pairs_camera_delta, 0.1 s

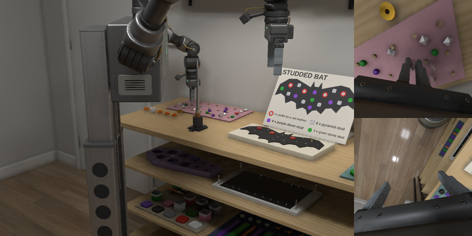R 270 -143 1229, 2 96 29, 6 -29 95, 110. L 84 -104 2459, 2 96 29, -19 -28 94, 13. Base. Camera 679, -2 -96 -29

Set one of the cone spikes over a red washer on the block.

R: position x=+0 y=+0 z=+0 | L: position x=+13 y=-28 z=-29 rotation rx=-0.1 ry=+0.0 rz=+0.1 grip=-13
